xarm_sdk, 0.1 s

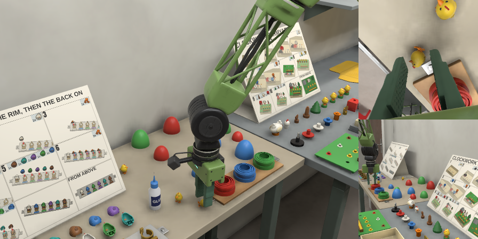R 757 222 17, 0 0 -100, 62 -79 0, 32. Base. Camera 636 1064 699, 19 -86 -47, -97 -22 1
arm.set_servo_cartesian([756.8, 221.9, 16.6, -179.9, 0.1, 38.1])
arm.set_gripper_position(264)
base.move(0.0, 0.0, 0.0)

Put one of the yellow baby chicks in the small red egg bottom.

arm.set_servo_cartesian([756.6, 222.4, 7.2, -179.9, 0.0, 38.0])
base.move(0.1, 0.1, 0.0)
